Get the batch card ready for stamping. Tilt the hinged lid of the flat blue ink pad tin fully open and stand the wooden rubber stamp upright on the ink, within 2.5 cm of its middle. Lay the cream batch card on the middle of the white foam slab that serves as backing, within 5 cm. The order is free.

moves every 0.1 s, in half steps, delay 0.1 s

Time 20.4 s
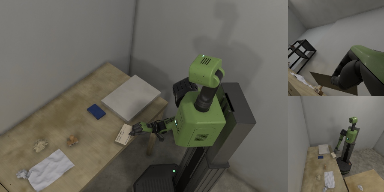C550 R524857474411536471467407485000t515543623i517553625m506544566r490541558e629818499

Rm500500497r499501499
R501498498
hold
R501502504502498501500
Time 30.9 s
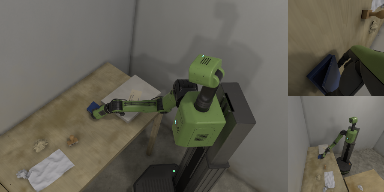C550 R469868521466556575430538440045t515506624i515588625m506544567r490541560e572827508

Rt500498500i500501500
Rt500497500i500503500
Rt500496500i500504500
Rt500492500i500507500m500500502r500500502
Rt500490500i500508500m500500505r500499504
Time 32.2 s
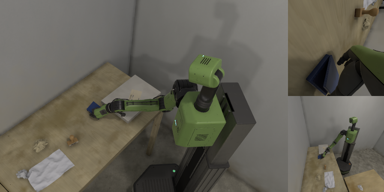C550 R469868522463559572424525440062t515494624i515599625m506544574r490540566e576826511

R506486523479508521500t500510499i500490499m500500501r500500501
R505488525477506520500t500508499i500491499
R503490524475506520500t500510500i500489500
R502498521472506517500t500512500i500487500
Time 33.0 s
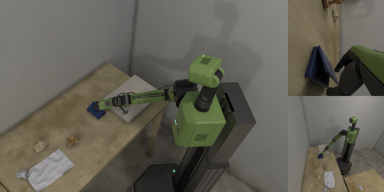C550 R470866529452570552416480449026t515518624i515574625m506544574r490540566e584818524

R480478482486506506500i500496500m500500499r500500499
R482464482488506505500i500499500m499500500
R483462480491506503500t500504499i500496499m500500499
R478464475491506502500t500501500i500501500m500500501
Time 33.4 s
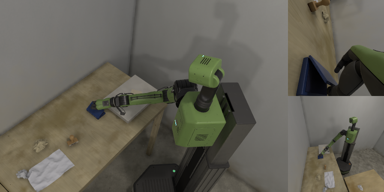C550 R466863525450573546415471455023t515520624i515572625m506544574r490540566e581820522

R470468468491506503500r500500501
R465476463491506503500
R464486460491504503500
R464500460491504502500
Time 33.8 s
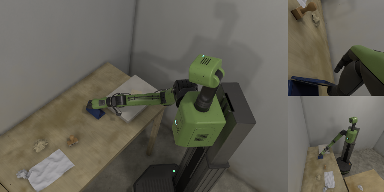C550 R460856518451575543414466462023t515521624i516573625m506544575r490540566e576822518

R464512460492502500500
R465522463492502500500
R470532466492502500500
R475542472492502498500
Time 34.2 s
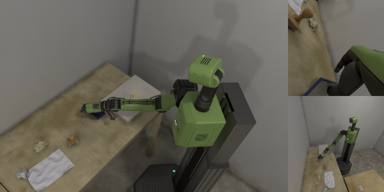C550 R452858509451578539414463466023t515521624i516573625m506544575r490540566e569826507

R482548478493500496500
R487540486
R495520494498500499500
R501504498
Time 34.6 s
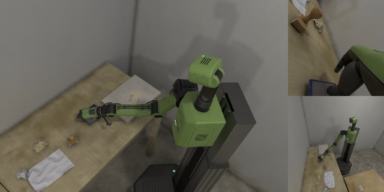C550 R447868505453581536413463468023t515521624i516573625m506544575r490540566e563828500

hold
hold
R500466473488502505500t500497500i500503500
R499434446476502512500t500496500i500504500
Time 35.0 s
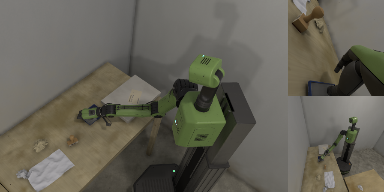C550 R447868504453581536413463469023t515521624i516573625m506544575r490540566e563828500

R502432423471502512500t500489500i500511500
R504448409472500510500
R504458401470498510500
R504466401470498510500
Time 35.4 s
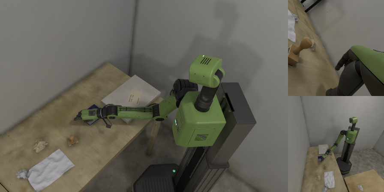C550 R447855489447582520416451478036t515512625i516582625m506544575r490540566e566830494

R502474401471498508500
R499480404471498506500
R497488439482498503500
R499496477
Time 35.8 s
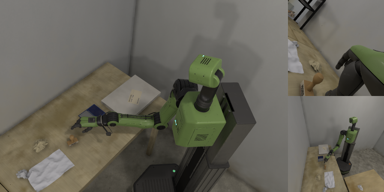C550 R447849467441581501419442489040t515509624i516584625m506544575r490540566e567833481

hold
hold
R482528497494502498500
R464554496491504495500
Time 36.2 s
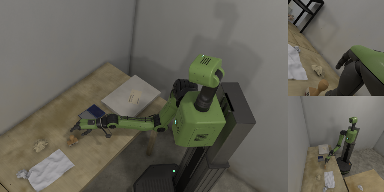C550 R447848464441581499420441490040t515509624i516584625m506544575r490540566e566833478

R461556497
R471542500
R485522500
hold
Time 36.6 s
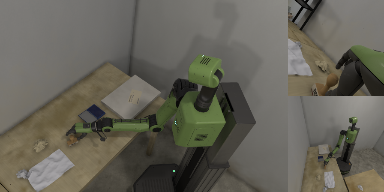C550 R439859463443582496418443494040t515509624i516584625m506544575r490540566e559831477

hold
R500500500498500499500t500506500i500496500
Rt500513500i500488500
R500500500500500500500t500513500i500488500
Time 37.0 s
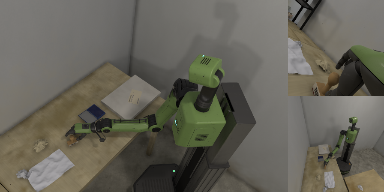C550 R439860463443582496418443494038t515511624i516583625m506544575r490540566e559831477

Rt500510500i499488500
Rt500509500i500488500
Rt500509500i500495500
Rt500500499i500499500
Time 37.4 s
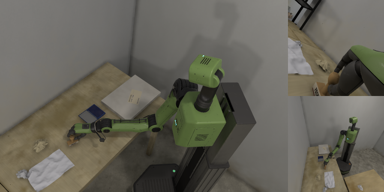C550 R439860463443582496418443494016t515525625i515568626m506544575r490540566e559831477

Rt501504498i501492498m500500499r500500499
Rt501510497i502485496m500500497r500500497
Rt501517495i502482494
R500496500i502484495m500500497r500500497
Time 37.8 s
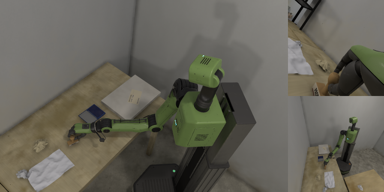C550 R439860463443582496418443494014t515525624i515566625m506544574r490540565e559831477

R501480502499500502500t501518495m500500497r500500497
R503462505500500506500m500500497r500500497
R504452507500500508500m500500497r500500497
R505454506500500506500
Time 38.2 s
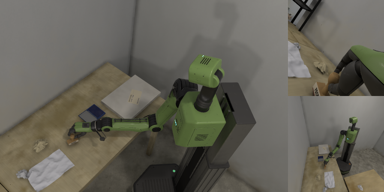C550 R439856464441581496419441494014t515526624i515565625m506544570r490540561e560831477

R503472503m500500497r500501497
R500492500499500502500
R500500500m500500497r500501498
hold
